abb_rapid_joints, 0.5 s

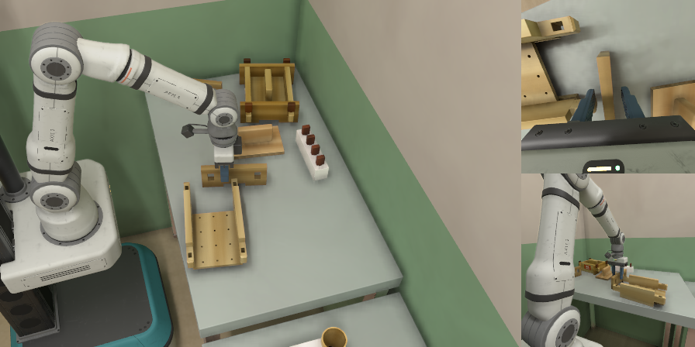R joints 9 9 117 0 54 6, 477 -63 59, 0 0 -100, 26 97 0, 41. Torso joints 292. Base. Camera 250 -961 1152, 22 60 -77, 95 -31 3
MoveAbsJ [8.7,9.2,117.2,0.3,53.8,5.9], vmax, fine, tool0;
g_MoveTo 41.2;
Set_torso [292.2];
Set_base [0.0,0.0,0.0];

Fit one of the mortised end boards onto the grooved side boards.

MoveAbsJ [8.9,9.8,117.8,0.3,52.5,5.7], vmax, fine, tool0;
g_MoveTo 0.0;
